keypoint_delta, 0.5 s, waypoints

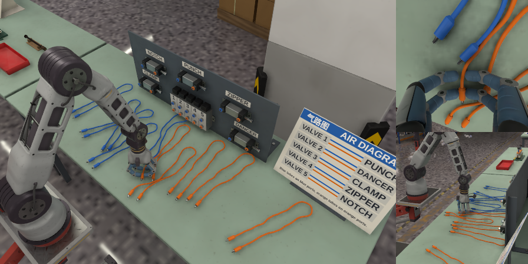R -256 1090 749, -1 100 -9, 100 0 -3, 10, tips 18 -13 130, 18 13 130, -18 13 130, -18 -13 131. Base. Camera 1089, -2 74 67, 100 2 0

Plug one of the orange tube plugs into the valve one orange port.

R500499500510501499490501500t500509495i500486492m500485492r500516492
